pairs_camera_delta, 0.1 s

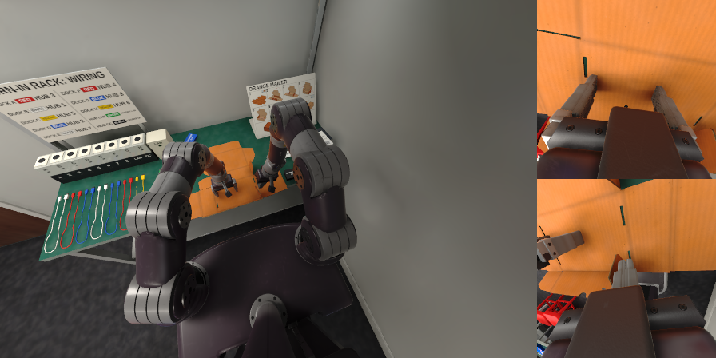R -40 29 897, -32 48 82, 90 -12 43, 0. L -219 66 937, 0 50 87, 95 -27 16, 90. Base. Camera 1657, 0 -50 -86

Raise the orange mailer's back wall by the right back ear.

R: position x=+6 y=-28 z=-24 rotation rx=+2.9 ry=-4.0 rz=-16.7 grip=+40 | L: position x=+0 y=+6 z=+7 rotation rx=+0.2 ry=+0.2 rz=+0.4 grip=+1 | base forward=+0 left=+0 turn_left=+0.0
